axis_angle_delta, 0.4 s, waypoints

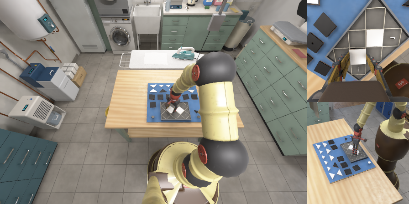R 489 33 947, 0 0 -100, -71 -71 0, 57. Base. Camera 46 192 1806, 51 0 -86, 0 -100 0

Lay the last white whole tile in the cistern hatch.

position: 0.0 -0.1 -0.9; rotation: 0.99 -0.16 0.00 2.7; gripper: 5.3
base: 0.0 0.0 0.0
